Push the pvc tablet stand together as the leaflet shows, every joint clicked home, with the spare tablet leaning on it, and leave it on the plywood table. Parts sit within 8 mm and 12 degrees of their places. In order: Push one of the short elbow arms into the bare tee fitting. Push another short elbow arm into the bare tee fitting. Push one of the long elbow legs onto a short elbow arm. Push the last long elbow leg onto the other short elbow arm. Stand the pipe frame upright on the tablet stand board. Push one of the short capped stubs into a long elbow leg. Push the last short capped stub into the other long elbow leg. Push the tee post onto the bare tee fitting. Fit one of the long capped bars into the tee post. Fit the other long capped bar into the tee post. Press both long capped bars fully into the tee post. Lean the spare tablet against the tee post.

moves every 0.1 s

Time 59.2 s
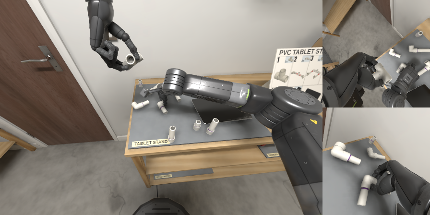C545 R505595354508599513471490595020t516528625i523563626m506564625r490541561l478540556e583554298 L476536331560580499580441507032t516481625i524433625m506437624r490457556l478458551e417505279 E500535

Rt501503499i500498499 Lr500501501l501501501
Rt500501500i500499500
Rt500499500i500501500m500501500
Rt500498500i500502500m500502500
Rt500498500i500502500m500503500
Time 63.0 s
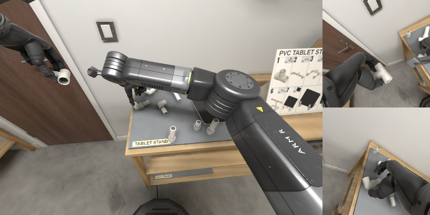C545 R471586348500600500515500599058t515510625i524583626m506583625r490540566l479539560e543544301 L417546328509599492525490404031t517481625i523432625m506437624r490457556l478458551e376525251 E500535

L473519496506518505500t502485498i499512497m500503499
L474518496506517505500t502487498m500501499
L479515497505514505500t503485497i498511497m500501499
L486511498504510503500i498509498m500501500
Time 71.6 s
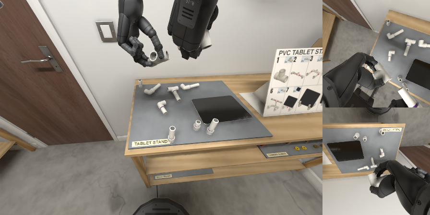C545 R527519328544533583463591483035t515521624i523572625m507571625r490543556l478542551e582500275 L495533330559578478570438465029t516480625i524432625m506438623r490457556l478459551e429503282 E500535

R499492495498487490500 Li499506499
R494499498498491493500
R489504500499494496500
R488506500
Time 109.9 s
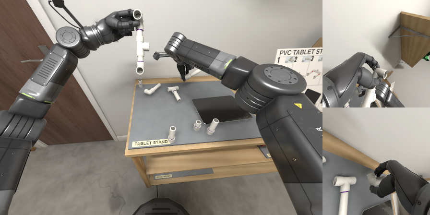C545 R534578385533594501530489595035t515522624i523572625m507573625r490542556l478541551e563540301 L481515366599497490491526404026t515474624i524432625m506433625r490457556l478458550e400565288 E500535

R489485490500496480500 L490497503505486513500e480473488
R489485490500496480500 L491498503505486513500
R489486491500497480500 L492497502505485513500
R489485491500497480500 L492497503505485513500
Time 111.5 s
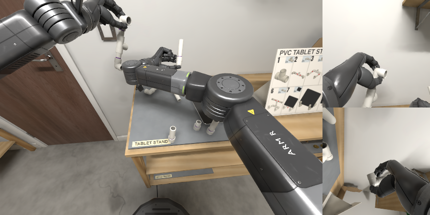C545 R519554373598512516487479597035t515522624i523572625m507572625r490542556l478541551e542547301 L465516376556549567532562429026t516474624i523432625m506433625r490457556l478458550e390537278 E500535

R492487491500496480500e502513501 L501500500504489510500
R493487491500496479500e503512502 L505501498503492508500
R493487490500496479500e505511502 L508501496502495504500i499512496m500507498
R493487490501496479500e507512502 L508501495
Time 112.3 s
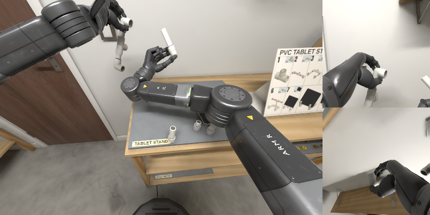C545 R512542367587459527468492594035t515522624i523572625m507572625r490542556l478541551e548556302 L466517376541551576534569436026t516474624i525433625m506433625r490457556l478458550e393536280 E500535

R494486490500496480500e515503501
R495486490500497480500t502532489r500501499l500501500e515494501
R495487491501497479500 Lt502479493i498511497m500507497
R495486491501496480500
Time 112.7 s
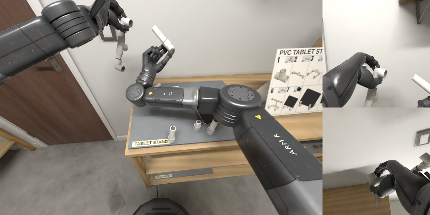C545 R508537364571437531462502592035t515522624i523572625m507573625r490543556l478542551e554555303 L466518376541551576534569436026t516473624i525432625m506433626r490457556l478458550e393536280 E500535

R495485491500496480500 Lt501480493
R494485491500496480500
R493486493500497481500
R492487495500497483500 Lt502478493
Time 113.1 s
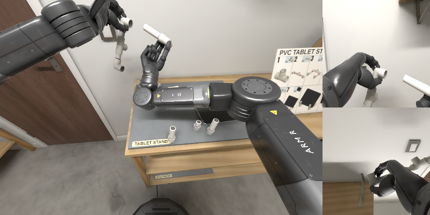C545 R504531361549420534459513590035t515522624i523572625m507573625r490543556l478542551e561549302 L466517376541551576534569436026t516473624i525433625m506433625r490457556l478458550e393536280 E500535

R488488499500498488500
R486490503500499493500e492490499
R486493504
R490495503
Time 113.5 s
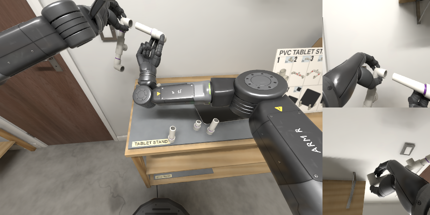C545 R499527362539415535459518589035t515522624i523572625m507573625r490543556l478542551e559545302 L466518376541551576534569436026t516473624i525432625m506433625r490457556l478458550e393536280 E500535

hold
hold
R502499499
hold
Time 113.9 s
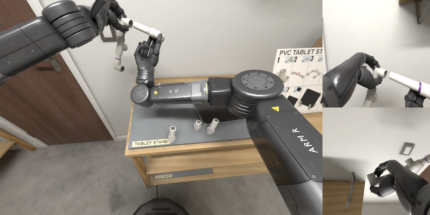C545 R497527363539415535459518589035t515522624i523572625m507573625r490543556l478542551e558545302 L466518376541551576534569436026t516473624i525432625m506433625r490457556l478458550e393536280 E500535

hold
R499496499500500497500
R498494499501501494500
R498493498501501492500
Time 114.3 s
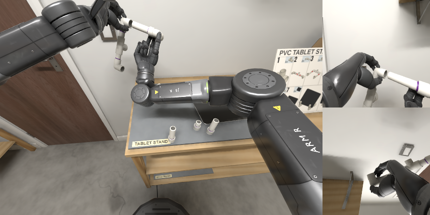C545 R496526363534413534461520590035t515522624i523572625m507573625r490543556l478542551e558544302 L466518376541551576534569436026t516473624i525432625m506433625r490457556l478458550e393536280 E500535

R499493498500501493500
R500495498500501495500
R501497499 Li497512497m500508497
hold
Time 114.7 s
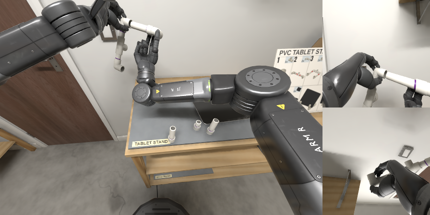C545 R496525362529411534463522590035t515522624i523572625m507573625r490543556l478542551e559542302 L466518376541551576534569436026t516473624i524432625m506433625r490457556l478458550e393536280 E500535

hold
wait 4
R501498499
R501498500499499500500
R499497501
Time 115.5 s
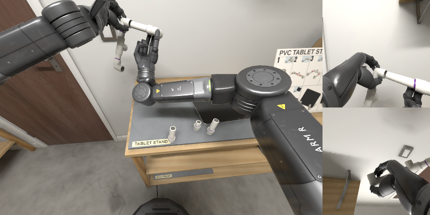C545 R495524363529411535462523590035t515522624i523572625m507573625r490543556l478542551e559542301 L466518376541551576534569436026t516473624i524432625m506433625r490457556l478458550e393536280 E500535

R498497501499499501500
R497497501 Lt501478493
R497498501
R496498501
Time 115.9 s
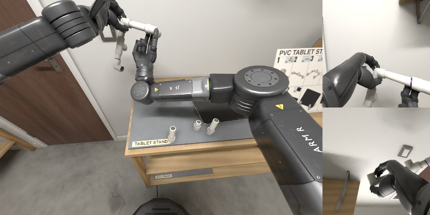C545 R494524364530411536462523589035t515522624i523572625m507573625r490543556l478542551e558542302 L466518376541551576534569436026t515473624i524432625m506433625r490457556l478458550e393536280 E500535

R495498501
R496498501
R498498501
hold
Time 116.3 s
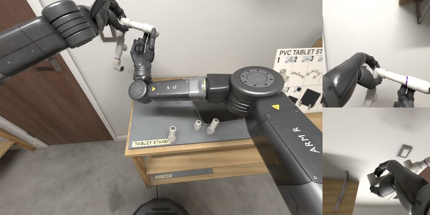C545 R492524365530411536462523589035t515522624i523572625m507573625r490543556l478542551e556543302 L466518376541551576534569436026t515473624i524432625m506433625r490457556l478458550e393536280 E500535

hold
hold
R497499500501500501500 L503499498
R493499502501501502500 L504499497
R492499503 L505499496
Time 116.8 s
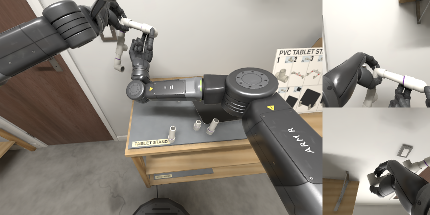C545 R490524366531412535462522590035t515522624i523571625m507572625r490543556l478542551e554543302 L466518376540551576534569436026t515473624i524432625m506432625r490457556l478458550e393536281 E500535

R493498502 L506499496
R494497501 L510499495500501501500t501480494m500510497
R494497501i500486496 L512500494
Lt502482494m501512496
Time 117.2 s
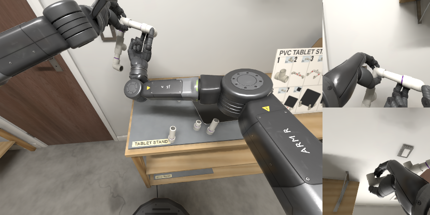C545 R489524367532412534463522590034t518520625i523568624m507570624r490543556l478542551e551544302 L466518375539551577535569437025t513471623i524430625m505430626r490457556l478458550e393536281 E500535

Rt499535488i500488497m498487496
Lt503484495
Rt497535488i499490497m498488496
R498498497t497534489e500507501 L508500497
R501498496e502509502 L506500498
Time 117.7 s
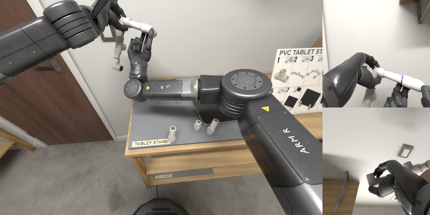C545 R489524367532412534463522590035t518519624i523568624m507570625r490543556l478542551e552545302 L466517375539550577535569437025t514471623i524430625m505430626r490457556l478458550e394536281 E500535

R503499495 L504499499
R504499495 L501499500t502482494i498515496
R504498496 L499497500
R504498497501500500500 L498498500
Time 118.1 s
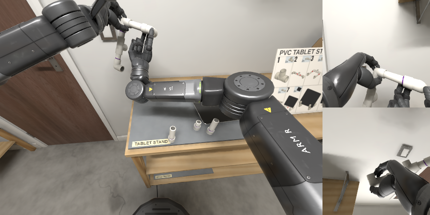C545 R490524365531412535462522590034t514521624i523570624m507572625r490543556l478542551e554546302 L466518376541551576533569436026t515473624i524432625m506433626r490457556l478458550e393536281 E500535

R504498498i500487497 L498498500i498512497m500509497
Rt502533489i500486497m498484495
hold
hold
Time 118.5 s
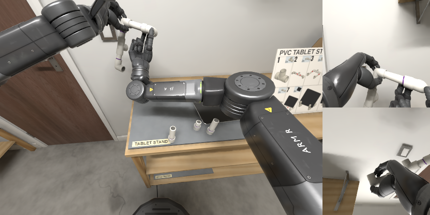C545 R491524365531411534462521590034t513522624i523571625m506573626r490543556l478542551e554546302 L466518376541551576533569436026t515474624i524433625m506434625r490457556l478458550e393536280 E500535

Rt503531489i500485496 Lt501480494i498510497m501507497
L500498499
R501498499t503530490m499484494 L502498498
Rt501516497i500493499m499492498 L503499498
Rt499500500i500501500m500500501
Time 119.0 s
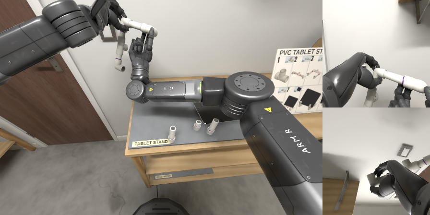C545 R491524365531411534462521590036t514521624i523571625m506573626r490543556l478542551e554546302 L466518376541551576533569436026t515474624i524433625m506433626r490457556l478458550e393536281 E500535

Rt499499500m500501500
Ri500502500m500502500
Rt500499500i500502500m500502500
Rt500499500i500503500m499503500
Rt500491499i501509500m499509499r500499504l501498502
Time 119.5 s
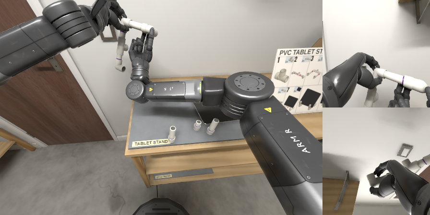C545 R491524365531411534462521590041t514519624i522574625m506576626r490543556l478542551e554546302 L466518376541551576533569436026t515474624i524433625m506433626r490457556l478458550e393536281 E500535

Rt501485499i501514500m499515499l501498503
Rt501489500i501510500m500512499r500498507l501498506
R501499499t501495500m501503500
Rt501500500m501498500r500500503
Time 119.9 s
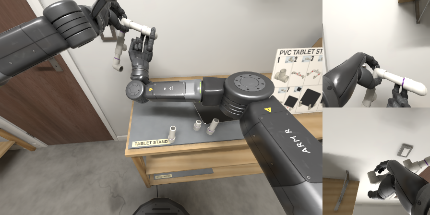C545 R491524365531411534462521590067t515506624i524586625m506590625r490541563l479539557e554546302 L467518376541551576533569436026t514474624i524433625m506433625r490457556l478458550e393536281 E500535

Rr500500502l500500502
Rt500501500r500500502
Rm500499500l500500502
Rr500500501
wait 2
R501500498
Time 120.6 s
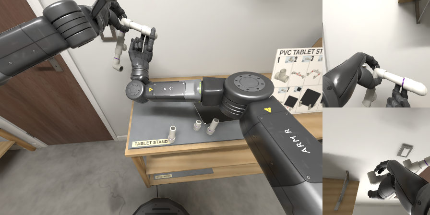C545 R490524365531411534462521590064t515507624i524586625m507587625r490541566l478539560e554546302 L467518376541551576533569436026t514474624i524433625m506433625r490457556l478458550e393536281 E500535

R500503497 Lt503480494m500509497
R498509496
R497515494
R495519492
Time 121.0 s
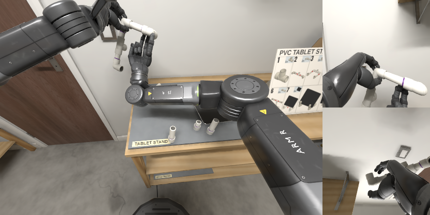C545 R489529364531411534462521590064t515507624i524586625m507587625r490541566l478539560e553548302 L467518376541551576533569436026t514474624i524433625m506433625r490457556l478458550e393536281 E500535

R495521490501500499500
R498518491503500497500
R503514493506500494500t500504500i500497500m500497500 L502498497
R510507496510501491500t500506500i500495500m500495500 L507497494500502500500
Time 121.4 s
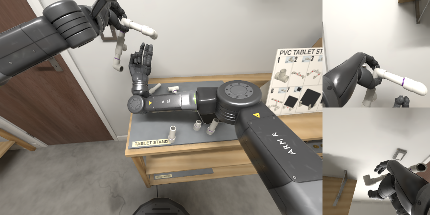C545 R489535361526408529463519591061t515509624i524585625m506585625r490541566l478539560e552552302 L467518375541551576533569436026t514474624i524433625m506433625r490457556l478458550e393536281 E500535

R515502498512501488500t500506500i500495500m500495500 L514495489501505501500t504480494
R518499498514501486500t500505500i500495500m500495500e517492500 L526492481502509502500
R519497498514501486500t500500501i500499500m500499500 L536490474503512504500
R519497498514501486500t500508500i500496500m500496500l501500499e520496499 L544489468504514504500e505492502
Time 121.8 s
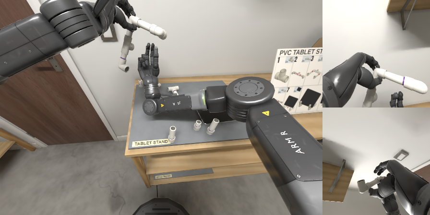C545 R494535360508401511467508594051t515514624i524580625m506580625r490541566l478539560e559550302 L478515368549550572522572434026t515474624i524433625m506433625r490457556l478458550e394535281 E500535

R518497499514501486500t500501500i500498500m500498500l501500500e522503499 L546489466505515504500e507491503
R518498499515502486500t500506499i500496500m500496499e523506498 L547488466504516504500e509491504
R518498499515502486500t500499500i500499500m500499500e521505498 L547489466504516505500e511491505
R518497499514501485500e521500497 L547488466504516505500e513490506
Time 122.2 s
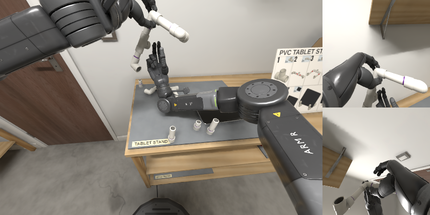C545 R500535359489401491469495595044t515518624i524577625m506577625r490541566l479539559e568551302 L496511354560549563504577436026t515474624i524433625m506433625r490457556l478458550e397531282 E500535

R518497499514501485500e518494497 L547488465504516504500e515489507
R519496499514501486500e515492497 L545488467504515504500e516489507
R518496498515501486500e516495496 L542489469504514504500e517489507
R518495499514501486500e518498496 L532491477503511503500e513490506
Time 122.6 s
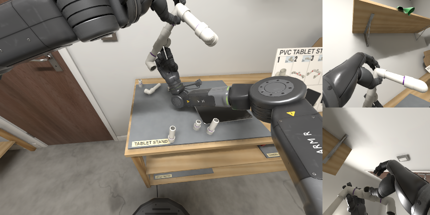C545 R506534358469409473468483593045t515517624i524577625m506577625r490541566l479539559e575549300 L514507342569550553487580441026t516474624i524433625m506434625r490457556l478458550e403527285 E500535

R518495499514501486500e518501495 L521494484502507501500e509494503
R517496499514501485500e517501495 L509496492e504499501
R517495498515502485500e516500495 L503497496
R516496498514502486500e513499496 L500499499500501500500
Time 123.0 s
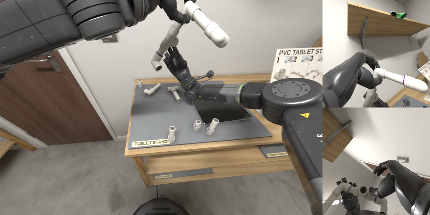C545 R512533358452423457465472590045t515517624i524577625m506577625r490541566l479539559e582548298 L518506339571549550484581443026t516474624i524433625m506434625r490457556l478458550e405525286 E500535

R517494498514501486500e511496496
R517494498514501485500e510495496
R517494497515501485500e509496496
R514494496514501486500e506494497
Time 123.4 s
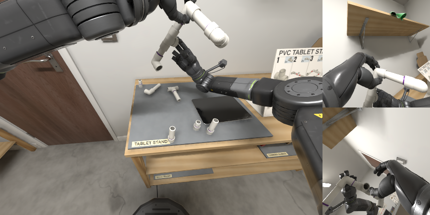C545 R518533357438444445460463584045t515517624i524577625m506577625r490541566l479539559e587547296 L518506339571549550484581443026t516474624i524433625m506434625r490457556l478458550e405525286 E500535

R511493495512501488500e506494497
R504492493509501491500e506494497
R497492490507500494500e505495496
R494492490504500497500
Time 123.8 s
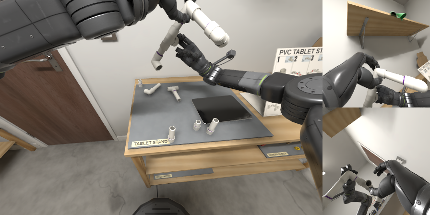C545 R519530354432458440456458579045t515517624i524577625m506577625r490541566l479539559e589544295 L517506339571549550484581443026t516474624i524433625m506434625r490457556l478458550e405525286 E500535

R494493492
R496497495 Lt501479494m500508497
hold
R499499499
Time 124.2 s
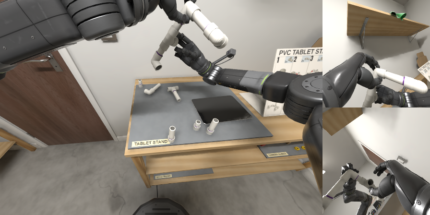C545 R518530353431459440456458579045t515517624i524577625m506577625r490541566l479539559e590542294 L517506339571550550484581443026t515474624i524433625m506433625r490457556l478458550e405525286 E500535

hold
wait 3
R498499498 L499499498t502480494i498509498m500507497
hold
hold
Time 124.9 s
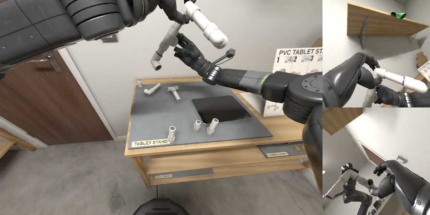C545 R517530352431459440456458579045t515517624i524577625m506577625r490541566l479539559e590542294 L517506339571549550484581443026t515474624i524433625m506433625r490457556l478458550e405526286 E500535

hold
R498497496499500499500
R495496494499499499500
R493493490499499498500
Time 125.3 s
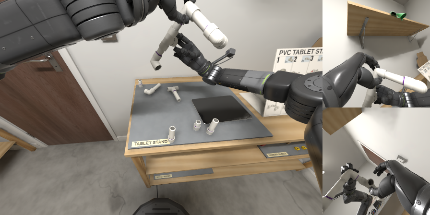C545 R516529352431459440455459579045t515517624i524577625m506577625r490541566l479539559e591541294 L517507339571549550484581443026t515474624i524433625m506433625r490457556l478458550e405526286 E500535

R490492488499499498500
R491492489499499498500
R492494490
R493495493
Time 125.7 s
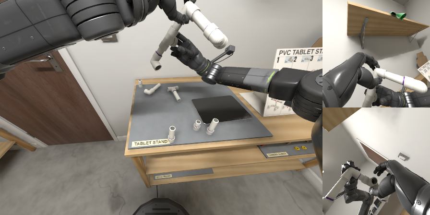C545 R513527348431460440453461579045t515517624i524577625m506577625r490541566l479539559e592539293 L517506339571549550484581443026t515474624i524433625m506433625r490457556l478458550e405526286 E500535

R495496495
R497497497
hold
hold
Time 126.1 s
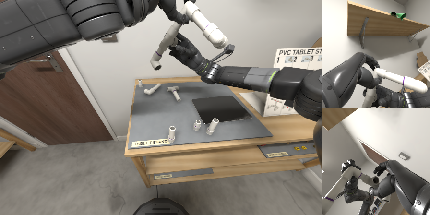C545 R512526347431460440453461579045t515517624i524577625m506577625r490541566l479539559e592538292 L517507339571549550484581443026t515474624i524433625m506433625r490457556l478458550e405526286 E500535

Rt500502500i500497500m500497500
Rt500508500i500492500m500492500
Rt500512500i500488500m500488500
Rt500511500i500488500m500488500
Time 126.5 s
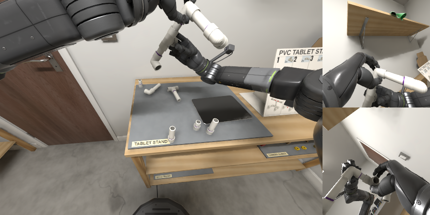C545 R512526347431460440453461579026t515526624i524567625m506567625r490541566l479539559e592538292 L517507339571549550484581443026t515474624i524433625m506433625r490457556l478458550e405526286 E500535

Rt500502500i500499500m500499500
Rt501512497i499495499m500495498r500500499l500500499
Rt502524491i498490496m499490495r500500497l500500497
Rt503530487i498485494m499485493
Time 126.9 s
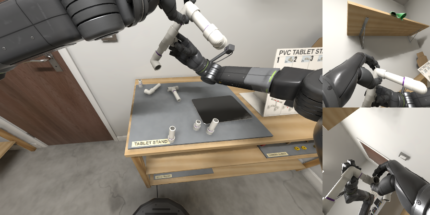C545 R512526347431460440453461579020t515530623i523564625m506566625r490541564l479539558e592538292 L517507339571550550484581443026t514474624i524433625m506433625r490457556l478458550e405526286 E500535

Rt503528488m499485493r500500497l501500497
Rt502526490i498486496m500484494r500500497
Rt501519494i499490498m500488496l501501498
Rr500500497l500500498
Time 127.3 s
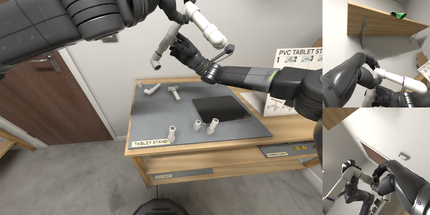C545 R512526347431460440453461579019t515530624i524563625m507565625r490541560l479540555e592538292 L517507339571549550484581443026t514474624i524433625m506433625r490457556l478458550e405526286 E500535

Rl500500498
Rt501518494i498491497m499489496r500501497l500500498
Ri498492497m499490496l500501498
Rt501517495i498493498r500501498
Rt501516495r500501498l500501499
R499498499t501517495l500501499
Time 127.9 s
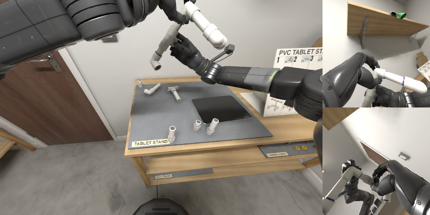C545 R512526347431460440453461579020t515529624i524563625m506565625r490541557l479540552e592538292 L517507339571549550484581443026t514474624i524433625m506433625r490457556l478458550e405526286 E500535

Lt501490498i499505499m500504499
Lt500501500i500501500m500501500
Li500499500m500499500
Lt500501500i500498500m500498500
